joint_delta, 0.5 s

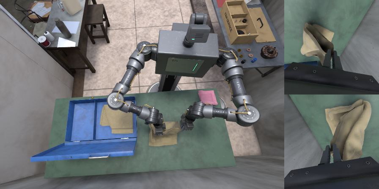R joints 90 25 -104 109 -55 -24 71, 547 -84 213, 36 29 -89, -92 -6 -40, 10. L joints 96 13 -110 119 -68 -31 116, 502 65 228, 44 -15 -89, 88 24 40, 7. Torso joints 833. Base. Camera 649 -187 1333, -33 -6 -94, -11 99 -3

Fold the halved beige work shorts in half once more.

R451448480326575549385496 L455535496402572509354498 B500500500
